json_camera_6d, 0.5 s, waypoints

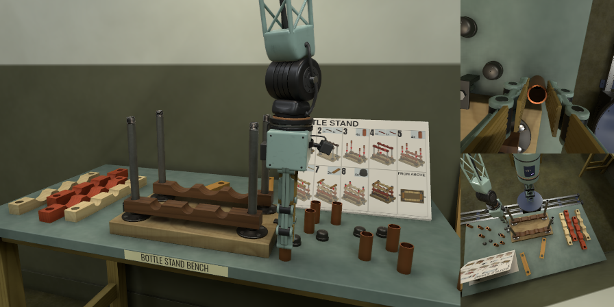R 125 180 785, -1 97 22, -29 21 -93, 27. Base. Camera 412, 0 -97 -23
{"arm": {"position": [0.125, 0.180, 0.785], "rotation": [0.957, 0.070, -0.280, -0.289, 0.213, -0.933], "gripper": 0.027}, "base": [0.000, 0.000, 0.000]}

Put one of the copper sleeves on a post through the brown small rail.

{"arm": {"position": [0.123, -0.012, 0.743], "rotation": [0.957, 0.070, -0.281, -0.289, 0.213, -0.933], "gripper": 0.017}, "base": [0.000, 0.000, 0.000]}
